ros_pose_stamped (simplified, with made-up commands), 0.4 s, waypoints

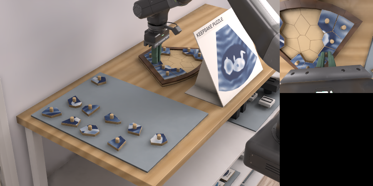R 704 -142 35, 0 0 -100, -15 99 0, 11. Base. Camera -273 1090 874, 55 -64 -53, -76 -65 1
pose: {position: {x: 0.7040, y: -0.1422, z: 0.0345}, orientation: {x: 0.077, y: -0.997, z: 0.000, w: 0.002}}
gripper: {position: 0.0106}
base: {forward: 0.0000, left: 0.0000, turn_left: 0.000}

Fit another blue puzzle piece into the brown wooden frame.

pose: {position: {x: 0.7039, y: -0.1421, z: 0.0320}, orientation: {x: 0.081, y: -0.997, z: 0.000, w: 0.002}}
gripper: {position: 0.0226}
base: {forward: 0.0000, left: 0.0002, turn_left: -0.001}
